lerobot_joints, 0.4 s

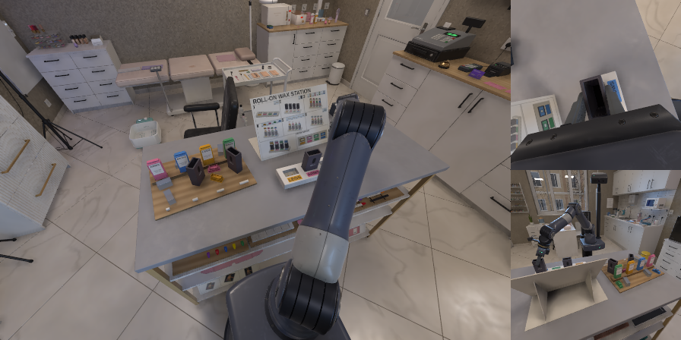R joints 40 56 48 -25 58 59, 524 -499 1023, 1 -48 -88, -100 -1 -1, 36. Torso joints 551. Base. Head -18 48. Camera 16 127 1575, 64 -21 -74, -32 -95 0
{"j1.pos": 40.4, "j2.pos": 56.5, "j3.pos": 47.9, "j4.pos": -24.8, "j5.pos": 58.3, "j6.pos": 59.2, "grip.pos": 32, "t1.pos": 550.9, "forward.pos": 0.0, "left.pos": 0.0, "turn_left.pos": 0.0, "pan.pos": -18.5, "tilt.pos": 47.6}

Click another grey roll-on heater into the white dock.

{"j1.pos": 40.4, "j2.pos": 57.1, "j3.pos": 48.5, "j4.pos": -25.1, "j5.pos": 57.2, "j6.pos": 59.8, "grip.pos": 0, "t1.pos": 550.9, "forward.pos": 0.0, "left.pos": 0.0, "turn_left.pos": 0.0, "pan.pos": -18.4, "tilt.pos": 47.6}
